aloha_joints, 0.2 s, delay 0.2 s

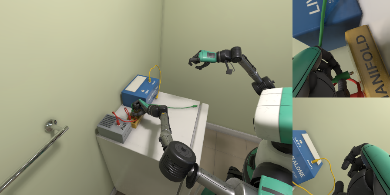R joints 103 71 -44 115 74 -64 1, 580 -259 1147, 65 -9 -76, 65 59 49, 13, tips 17 27 107, 18 67 108, 7 44 74, -10 40 66, -21 39 60. L joints 124 17 -119 79 28 -56 30, 777 86 920, 67 63 -39, -70 71 -7, 1, tips 19 -35 106, 18 -58 108, 7 -45 63, -10 -43 56, -22 -42 51. Torso joints 127. Base. Camera 293 526 1553, 49 -60 -63, -78 -63 -1
[2.159, 0.293, -2.074, 1.377, 0.487, -0.981, 0.528, 0.01, 0.019, -0.035, 0.106, 0.018, -0.058, 0.108, 0.007, -0.045, 0.063, -0.010, -0.043, 0.056, -0.022, -0.042, 0.051, 1.789, 1.239, -0.771, 2.006, 1.294, -1.116, 0.016, 0.14, 0.017, 0.027, 0.107, 0.018, 0.067, 0.108, 0.007, 0.044, 0.074, -0.010, 0.040, 0.066, -0.021, 0.039, 0.060, 0.127, 0.000, 0.000, 0.000]

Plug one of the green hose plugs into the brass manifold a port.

[2.132, 0.288, -2.077, 1.362, 0.463, -0.976, 0.545, 0.00, 0.022, -0.060, 0.088, 0.025, -0.033, 0.089, 0.007, -0.045, 0.063, -0.010, -0.042, 0.056, -0.022, -0.042, 0.051, 1.789, 1.236, -0.772, 2.003, 1.293, -1.116, 0.016, 0.14, 0.017, 0.027, 0.107, 0.018, 0.067, 0.108, 0.007, 0.044, 0.074, -0.010, 0.040, 0.065, -0.021, 0.039, 0.060, 0.127, 0.000, 0.000, 0.000]
